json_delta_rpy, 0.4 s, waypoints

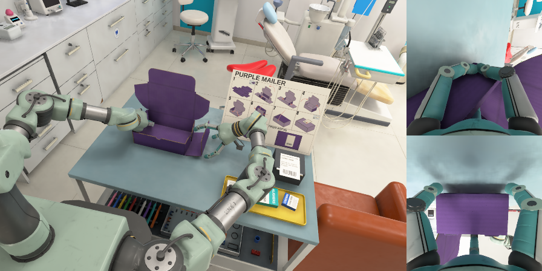R 649 -226 50, 8 74 -67, -84 42 36, 124, tips 0 -70 147, 60 34 147, -61 35 147. L 717 74 30, 74 2 -67, 61 38 69, 5, tips 0 12 144, 5 2 139, -13 -5 143. Base. Camera -115 -286 809, 72 7 -69, 18 -98 9

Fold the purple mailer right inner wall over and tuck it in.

{"right": {"position": {"x": 2.4, "y": 20.3, "z": -4.7}, "rotation": {"roll": -0.3, "pitch": 0.5, "yaw": 0.1}, "thumb": {"thumb_x": 0.0, "thumb_y": 0.1, "thumb_z": 0.0}, "index": {"index_x": 0.4, "index_y": 0.1, "index_z": -0.1}, "middle": {"middle_x": 0.0, "middle_y": -0.1, "middle_z": 0.0}}, "left": {"position": {"x": 0.9, "y": 1.8, "z": -17.0}, "rotation": {"roll": 0.2, "pitch": -1.4, "yaw": -0.9}, "grip": 0.09, "thumb": {"thumb_x": 0.0, "thumb_y": -21.5, "thumb_z": -13.5}, "index": {"index_x": -20.0, "index_y": 6.3, "index_z": -14.7}, "middle": {"middle_x": 27.5, "middle_y": 12.9, "middle_z": -19.5}}}
